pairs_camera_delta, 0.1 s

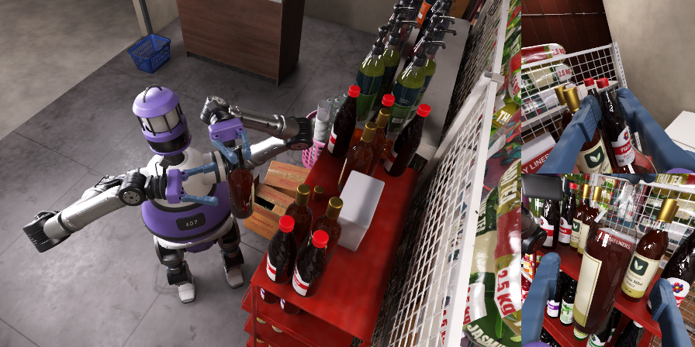R -127 27 914, 100 -7 7, 10 79 -61, 100. L -50 -46 824, 38 63 -68, -92 30 -24, 19. Camera 2326, 1 -61 -79

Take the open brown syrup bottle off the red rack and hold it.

R: position x=+29 y=-2 z=+2 rotation rx=+0.0 ry=+0.1 rz=+0.0 | L: position x=+0 y=-2 z=-1 grip=-19
